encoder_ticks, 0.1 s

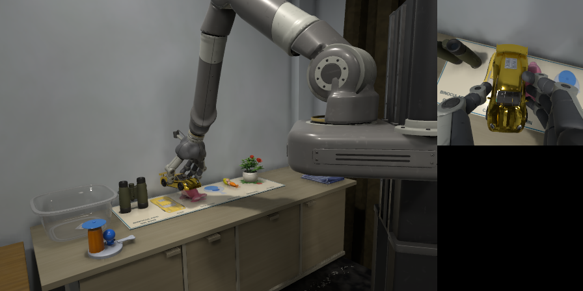R joints 23 45 -9 113 131 12 -46, 597 -307 110, 44 -21 -87, -45 -89 -1, 70, tips 0 -50 176, 30 31 176, 0 43 178, -30 43 178. Torso joints 865. Base. Camera 118 734 421, 29 -94 -17, -96 -29 -4
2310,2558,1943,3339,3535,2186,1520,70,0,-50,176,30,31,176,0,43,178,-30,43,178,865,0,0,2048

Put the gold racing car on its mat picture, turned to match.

2175,2620,1861,3286,3667,2161,1584,55,0,-35,174,30,31,176,0,31,177,-30,31,176,865,0,0,2048
